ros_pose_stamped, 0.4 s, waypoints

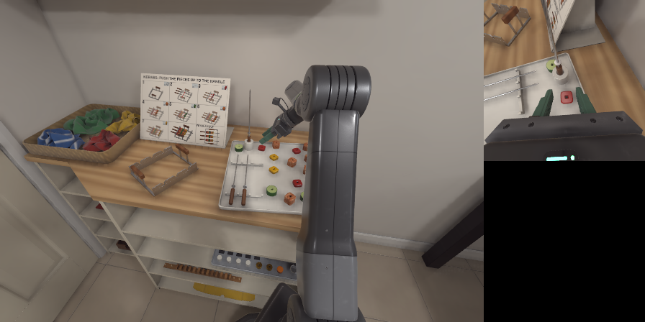R 536 461 191, -25 62 -74, 93 37 0, 45. Base. Head 40 39. Camera -102 57 673, 60 49 -63, 64 -77 0
pose: {position: {x: 0.5364, y: 0.4612, z: 0.1906}, orientation: {x: -0.525, y: -0.772, z: -0.200, w: 0.298}}
gripper: {position: 0.0447}
base: {forward: 0.0000, left: 0.0000, turn_left: 0.000}
head: {pan: 0.691, tilt: 0.681}

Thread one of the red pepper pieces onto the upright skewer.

pose: {position: {x: 0.5336, y: 0.4683, z: 0.1433}, orientation: {x: -0.522, y: -0.774, z: -0.199, w: 0.299}}
head: {pan: 0.689, tilt: 0.681}
